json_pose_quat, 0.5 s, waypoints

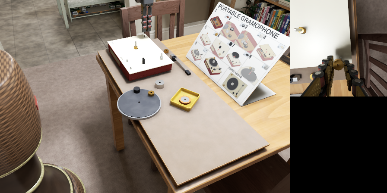R 770 266 145, 0 0 -100, 6 100 0, 22. Base. Camera 294 -766 658, 32 69 -65, 91 -42 0
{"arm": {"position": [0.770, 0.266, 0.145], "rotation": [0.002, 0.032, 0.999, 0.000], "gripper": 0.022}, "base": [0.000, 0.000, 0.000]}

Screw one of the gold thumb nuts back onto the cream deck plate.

{"arm": {"position": [0.758, 0.272, 0.144], "rotation": [-0.001, 0.004, 1.000, 0.002], "gripper": 0.013}}
